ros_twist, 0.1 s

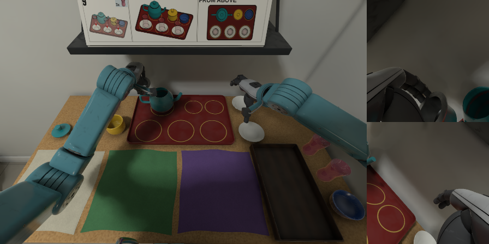R 572 -203 112, 25 5 -97, 95 17 26, 96, tips 15 -31 112, 21 124 112, 5 125 113. L 643 161 139, 39 3 -92, -92 -3 -39, 55, tips 15 -12 124, 21 -83 125, 4 -82 125. Base. Head 0 52. Camera 152 0 532, 61 0 -79, 0 -100 0

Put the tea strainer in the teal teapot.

right_twist: {linear: {x: 0.000, y: 0.000, z: 0.000}, angular: {x: 0.00, y: 0.00, z: 0.00}}
right_gripper: {position: 0.096}
right_thumb: {thumb_x: 0.000, thumb_y: 0.000, thumb_z: 0.000}
right_index: {index_x: 0.000, index_y: 0.000, index_z: 0.000}
right_middle: {middle_x: 0.000, middle_y: 0.000, middle_z: 0.000}
left_twist: {linear: {x: 0.004, y: -0.117, z: -0.007}, angular: {x: 0.01, y: -0.01, z: -0.06}}
left_gripper: {position: 0.040}
left_thumb: {thumb_x: 0.000, thumb_y: 0.000, thumb_z: 0.000}
left_index: {index_x: 0.000, index_y: 0.000, index_z: 0.000}
left_middle: {middle_x: 0.000, middle_y: 0.000, middle_z: 0.000}
cmd_vel: {linear: {x: 0.000, y: 0.000}, angular: {z: 0.00}}
head: {pan: 0.00, tilt: 0.00}
